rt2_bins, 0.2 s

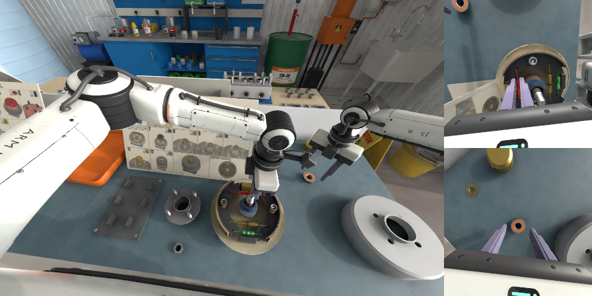R 511 -310 56, 0 0 -100, -64 -77 0, 64. L 378 -71 94, 0 0 -100, -100 0 0, 11. Base. Head 6 47. Camera 149 9 538, 68 7 -73, 11 -99 0

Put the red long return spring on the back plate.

0 128 128 128 128 128 128 127 128 128 125 128 128 128 255 128 128 128 128 128
